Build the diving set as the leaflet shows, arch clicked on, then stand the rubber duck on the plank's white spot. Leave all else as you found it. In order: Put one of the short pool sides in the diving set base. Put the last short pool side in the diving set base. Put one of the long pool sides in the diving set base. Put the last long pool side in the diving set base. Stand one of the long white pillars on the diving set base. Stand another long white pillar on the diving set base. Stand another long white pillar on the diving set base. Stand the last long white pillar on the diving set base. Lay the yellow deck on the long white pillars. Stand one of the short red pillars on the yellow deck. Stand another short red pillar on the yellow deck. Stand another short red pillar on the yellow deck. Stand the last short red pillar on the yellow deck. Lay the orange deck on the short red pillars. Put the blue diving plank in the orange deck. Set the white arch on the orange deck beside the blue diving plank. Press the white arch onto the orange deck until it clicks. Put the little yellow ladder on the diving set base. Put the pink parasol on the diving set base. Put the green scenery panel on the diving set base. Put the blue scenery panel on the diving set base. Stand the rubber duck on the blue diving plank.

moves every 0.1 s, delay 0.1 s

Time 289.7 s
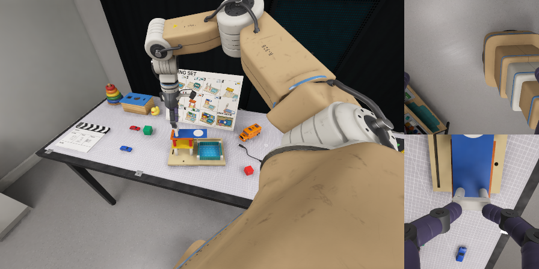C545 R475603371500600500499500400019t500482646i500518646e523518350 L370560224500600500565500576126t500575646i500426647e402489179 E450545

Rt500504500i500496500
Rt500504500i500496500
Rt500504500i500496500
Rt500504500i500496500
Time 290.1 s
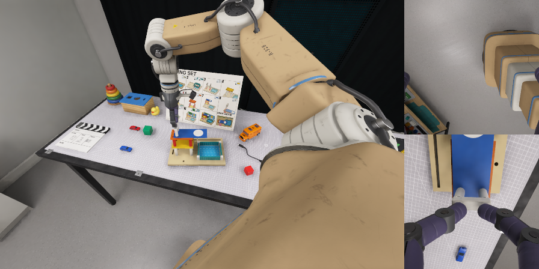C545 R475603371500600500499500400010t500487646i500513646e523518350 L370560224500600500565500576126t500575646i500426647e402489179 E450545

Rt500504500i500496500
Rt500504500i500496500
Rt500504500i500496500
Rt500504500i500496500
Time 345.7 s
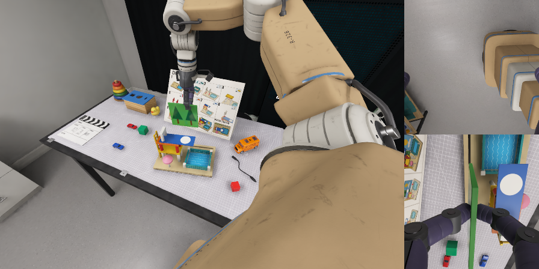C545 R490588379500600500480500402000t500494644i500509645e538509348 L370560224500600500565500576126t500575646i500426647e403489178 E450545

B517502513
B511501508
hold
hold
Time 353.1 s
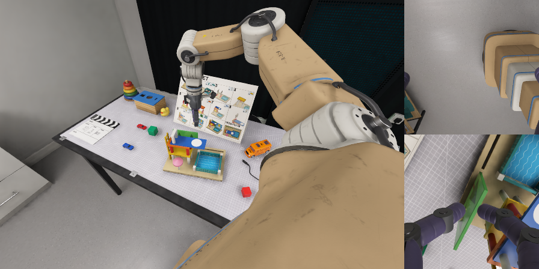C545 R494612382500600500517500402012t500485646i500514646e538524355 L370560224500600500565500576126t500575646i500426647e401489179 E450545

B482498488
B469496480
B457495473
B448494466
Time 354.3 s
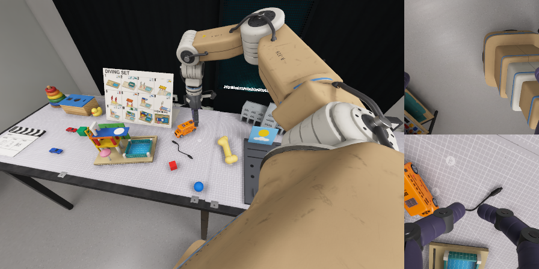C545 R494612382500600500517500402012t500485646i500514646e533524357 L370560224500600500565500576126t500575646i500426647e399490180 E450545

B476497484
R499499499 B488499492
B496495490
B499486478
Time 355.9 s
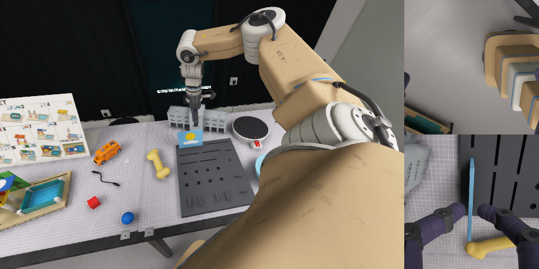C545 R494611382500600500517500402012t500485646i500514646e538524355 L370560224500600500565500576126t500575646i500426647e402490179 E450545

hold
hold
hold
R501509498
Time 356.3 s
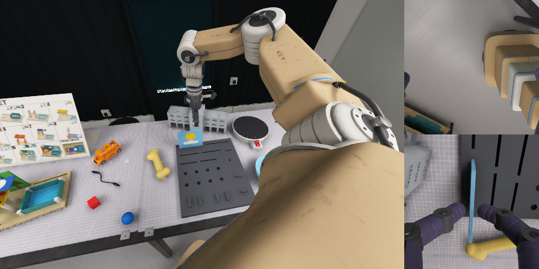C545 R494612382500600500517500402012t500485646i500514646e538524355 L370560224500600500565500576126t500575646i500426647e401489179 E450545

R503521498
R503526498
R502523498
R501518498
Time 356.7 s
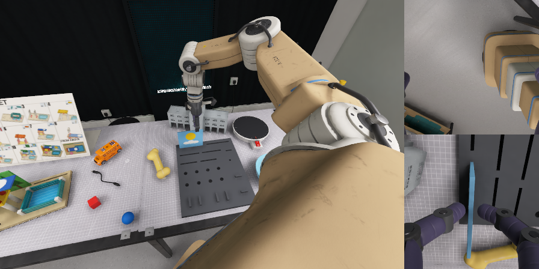C545 R495621381500600500517500402012t500485646i500514646e538528356 L370560224500600500565500576126t500575646i500426647e401489179 E450545

R501512499
R501506499
hold
hold
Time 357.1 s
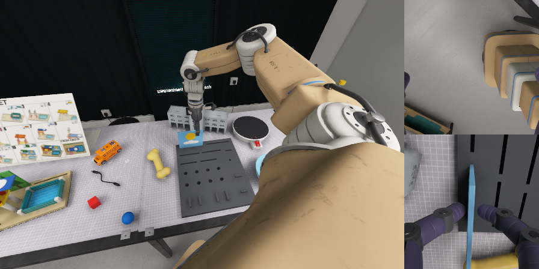C545 R495626381500600500517500402012t500485646i500514646e537531356 L370560224500600500565500576126t500575646i500426647e401489179 E450545

Rt500504500i500496500
hold
Rt500504500i500496500
Rt500504500i500496500
Rt500504500i500496500
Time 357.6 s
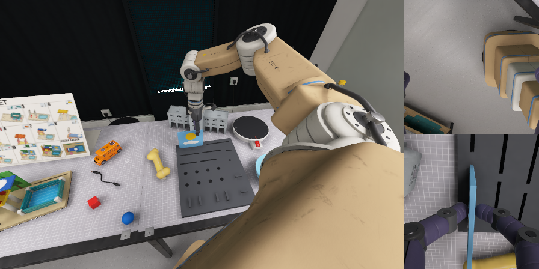C545 R495626381500600500517500402006t500489646i500511646e537531356 L370560224500600500565500576126t500575646i500426647e401489179 E450545

Rt500505498i500491497
Rt500517490i500473484
Rt500528482i500460470
Rt500530479i500458465
Rt500530480i500457466
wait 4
R501498499
hold
hold
R501490498
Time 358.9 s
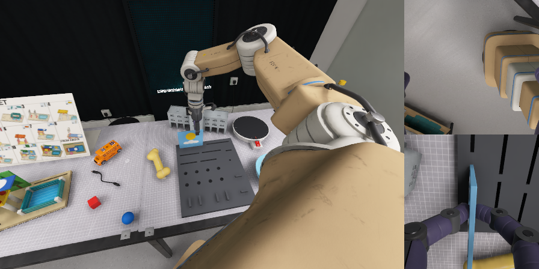C545 R495626381500600500517500402000t500492645i500508645e537531356 L370560224500600500565500576126t500575646i500426647e401489179 E450545

R500480498
R496467498500504500500
R492457497500508500500
R488450496500511500500
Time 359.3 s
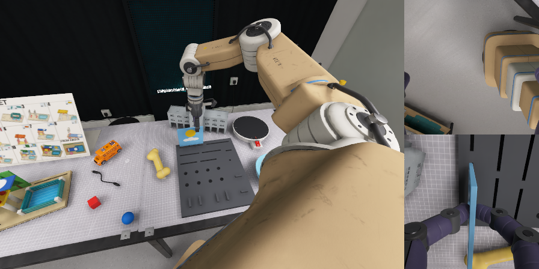C545 R495618381500600500515500401000t500492645i500508645e538528356 L370560224500600500565500576126t500575646i500426647e401489179 E450545

R487448495500512499500e483471490
R487451495500512499500e480467487
R488457497500510500500e481470486
R492467497500508500500e483479489
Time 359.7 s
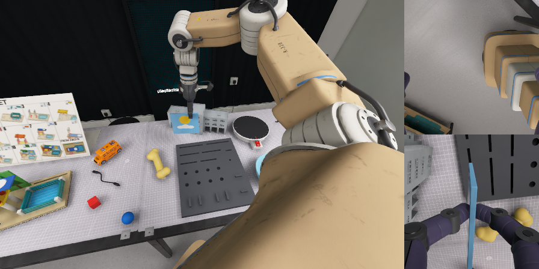C545 R490598380500600500499500400000t500492645i500508645e534516352 L370560224500600500565500576126t500575646i500426647e402489179 E450545

R495477498500505500500e486487492
R498488498e490493495
R500496498500501500500
hold
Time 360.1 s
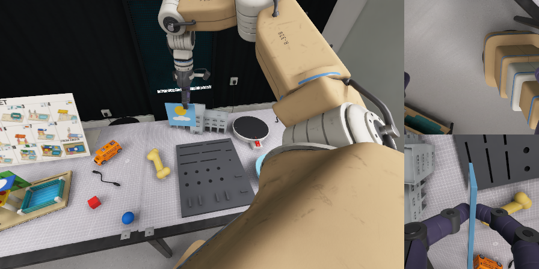C545 R487588380500600500491500400000t500492645i500508645e531509349 L370560224500600500565500576126t500575646i500426647e402489179 E450545

hold
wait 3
R502499499
hold
hold
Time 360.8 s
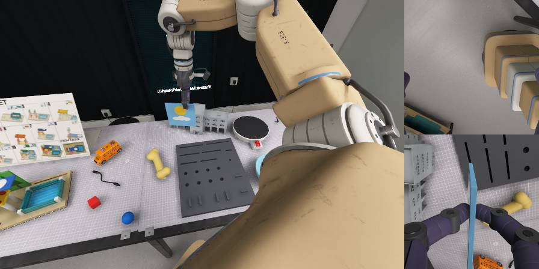C545 R487588380500600500490500400000t500492645i500508645e531509349 L370560224500600500565500576126t500575646i500426647e402489179 E450545

hold
B500503502
B502514510
B504529520
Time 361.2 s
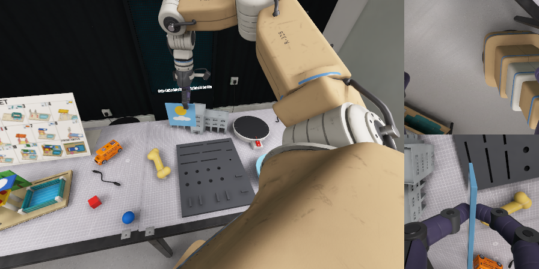C545 R487589380500600500490500400000t500492645i500508645e531509348 L370560224500600500565500576126t500575646i500426647e401489179 E450545

B505543530
B505553537
B506556540
R503499499500500500500 B506555539
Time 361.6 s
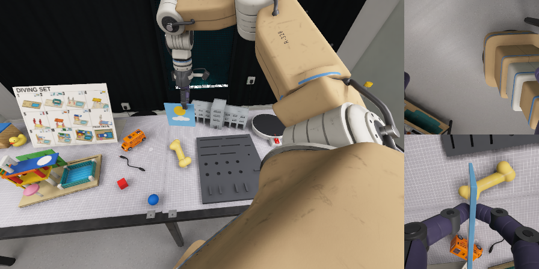C545 R486588379500600500490500400000t500492645i500508645e530509348 L369560223500600500565500576126t500575646i500426647e401490178 E450545

B505551536
B504541528
B503526518
B502512509
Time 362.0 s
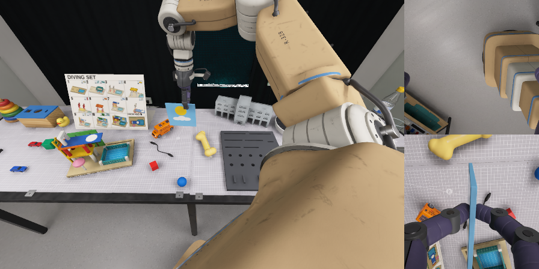C545 R487588380500600500490500400000t500492645i500508645e534509350 L371560224501600500565499576126t500575646i500426647e404489182 E450545

B505502507
B512499513
B519498522
B527497530
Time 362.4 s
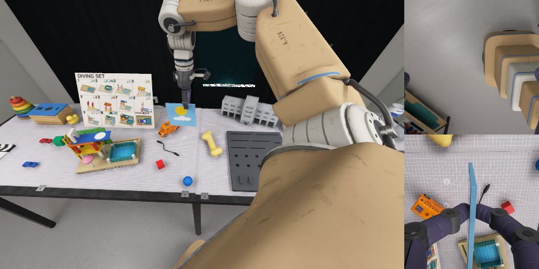C545 R486589380500600500490500400000t500492645i500508645e531509348 L370559225500600500565500576126t500575646i500426647e401489180 E450545

B533497536
B537497541
B540497545
B541497546
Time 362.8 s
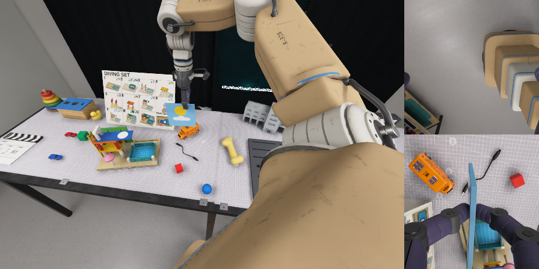C545 R487589380500600500490500400000t500492645i500508645e534509347 L370560224500600500565500576126t500575646i500426647e402489180 E450545

B540497545
B537497543
B534498538
B528498531
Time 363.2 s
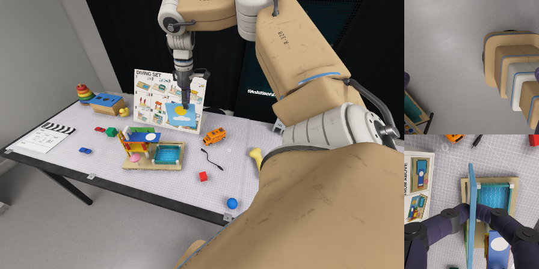C545 R487589380500600500490500400000t500492645i500508645e534509347 L370560224500600500565500576126t500575646i500426647e402489179 E450545

B522498525
B514499516
hold
hold
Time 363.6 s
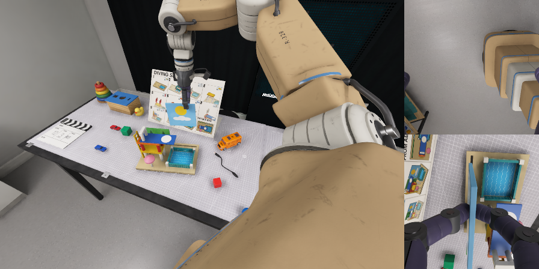C545 R487588379500600500490500400000t500492645i500508645e532509348 L371560224500600500565500576126t500575646i500426647e402489178 E450545

hold
R501509499
R500522500499500500500
R500534500499500501500
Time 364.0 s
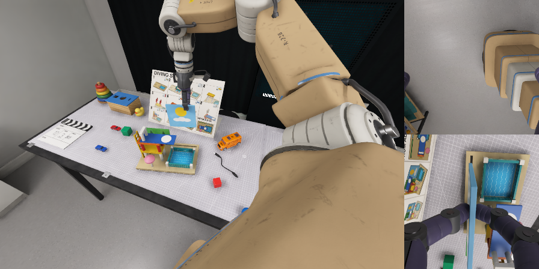C545 R487591380500600500490500400000t500492645i500508645e531510349 L370560224500600500565500576126t500575646i500426647e401489179 E450545

R501541499499500502500
R502543499499501502500
R502541499499501501500
R502533499499500501500
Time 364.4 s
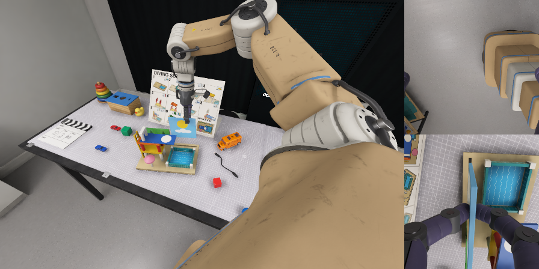C545 R487609380499600498490498401000t500492645i500508645e532519353 L370560224500600500565500576126t500575646i500426647e402489179 E450545

R501525499
R501515499
R501509498
R500505498e500510502
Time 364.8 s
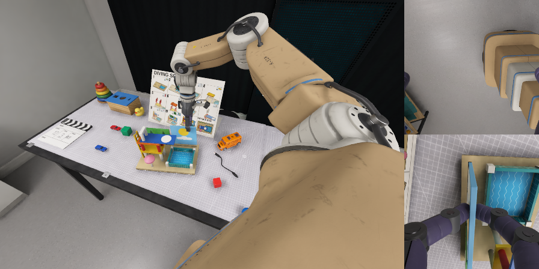C545 R487619380498600497490497401000t500492645i500508645e531526354 L370560224500600500565500576126t500575646i500426647e402489179 E450545

R500504499
hold
hold
R501498498
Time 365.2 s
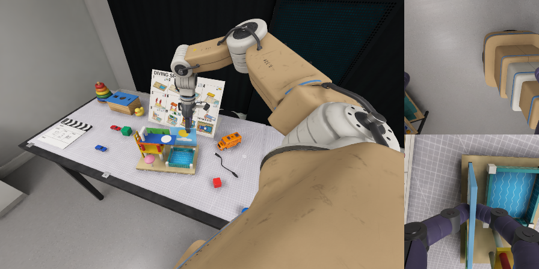C545 R487621380498600497490497401000t500492645i500508645e531529355 L370560224500600500565500576126t500575646i500426647e402489179 E450545

hold
hold
R501499499500501501500
R501500500
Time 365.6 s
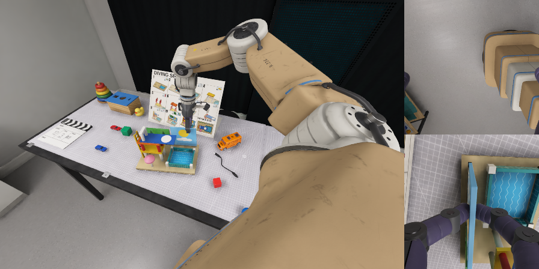C545 R487621380498600497490497401000t500492645i500508645e531529355 L370560224500600500565500576126t500575646i500426647e402489179 E450545

R501502500
R501502499
R501502498
R501502498
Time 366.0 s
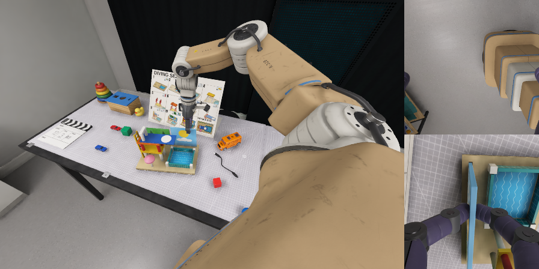C545 R487622380497600497489497401000t500492645i500508645e531530355 L370560224500600500565500576126t500575646i500426647e402489179 E450545

R501502499
R501503499
R501503498
R500503499
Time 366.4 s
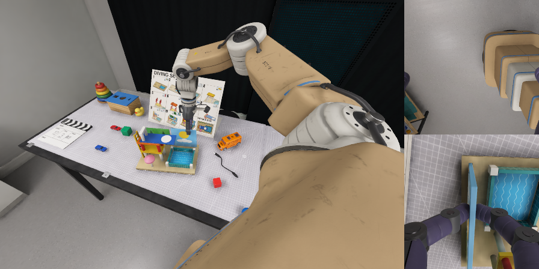C545 R487624380497600497489497401000t500492645i500508645e531531355 L370560224500600500565500576126t500575646i500426647e402489179 E450545

R500504499
R501504499
hold
hold
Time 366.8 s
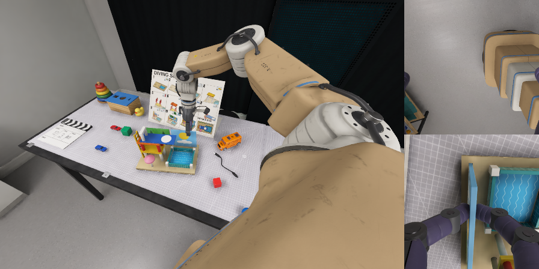C545 R487626380497600497489497401000t500493645i500508645e531532355 L370560224500600500565500576126t500575646i500426647e402489179 E450545

R501498499
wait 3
Rt500526484i500460470
Rt500513494i500479489
Rt500499500i500500501
Rt500498500i500502500
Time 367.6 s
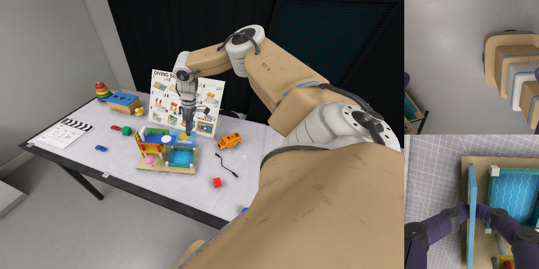C545 R487626380497600497489497401000t500492645i500508646e531532355 L370560224500600500565500576126t500575646i500426647e402489179 E450545

Rt500497500i500503500
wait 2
Ri500502500
Rt500498500i500502500
R500490498i500502500
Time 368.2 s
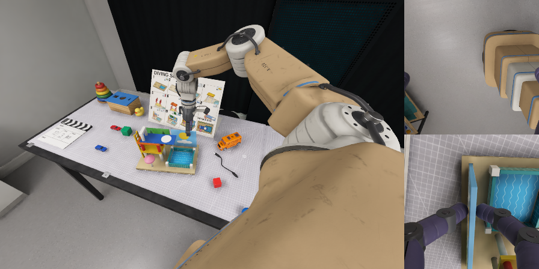C545 R487626380497600497489497401007t500488645i500512646e531532355 L370560224500600500565500576126t500575646i500426647e402489179 E450545

R500478499t500496501i500503501
R503470500502507502500t500485501i500515501
R508469500505516504500t500476500i500524500
R512477502508524506500t500480500
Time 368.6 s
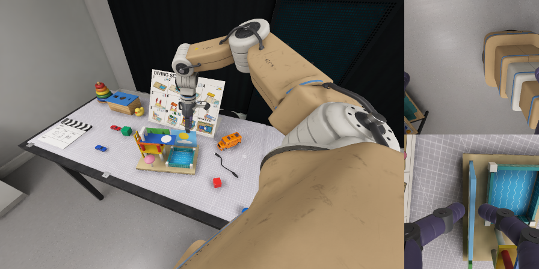C545 R488619380496600498486498401018t500482646i500517647e534528355 L370560224500600500565500576126t500575646i500426647e402489179 E450545

R513490503510527507500
R514498503510530508500
R513499503510531508500
R513499503510530507500
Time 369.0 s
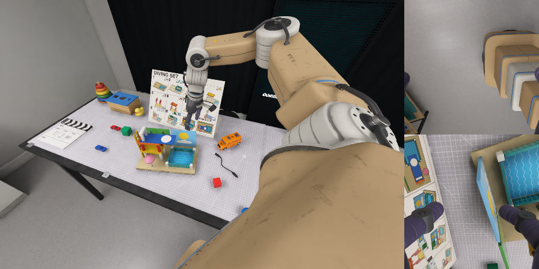C545 R492613382489598515449507414058t500462646i500537646e549528356 L370560224500600500565500576126t500575646i500426647e401489179 E450545

R513500503510529507500e511501499
R513503503511530508500
R513505503511530508500
R512508503510530507500
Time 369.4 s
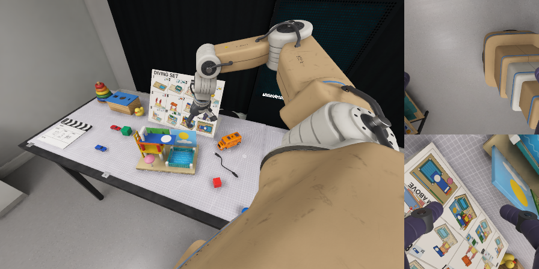C545 R497613385488594532420510441059t500462646i500537646e555529356 L370560224500600500565500576126t500575646i500426647e402489179 E450545

R511511503510530507500
R511512503510528507500
R510511503509526507500
R508509502507521506500
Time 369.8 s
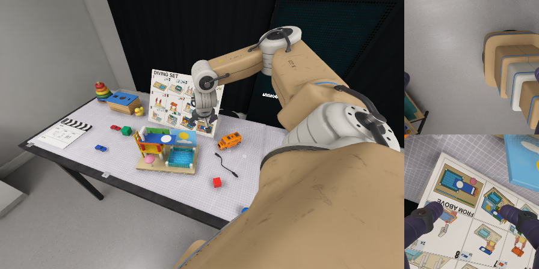C545 R503618387498586551401506487059t500462646i500538646e550533357 L370560224500600500565500576126t500575646i500426647e402489180 E450545

R506505501505514503500
R504502500503507501500
R502500499501503501500
hold
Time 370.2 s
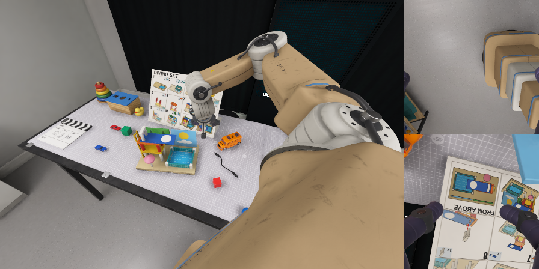C545 R506622388506582557400500510059t500462646i500538646e545535357 L370560224500600500565500576126t500575646i500426647e402489179 E450545

hold
hold
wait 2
R499498499
hold
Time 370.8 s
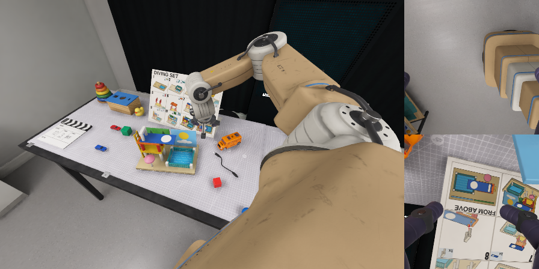C545 R506622388506582557401499511059t500462646i500538646e545535357 L370560224500600500565500576126t500575646i500426647e402489179 E450545

hold
hold
hold
B504500502
B509500504
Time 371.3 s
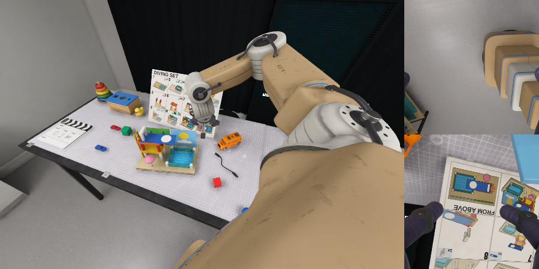C545 R505622388506582557401499511059t500462646i500538646e545535357 L370560224500600500565500576126t500575646i500426647e402489179 E450545

B514500506
B519500508
B524500511
B529500513
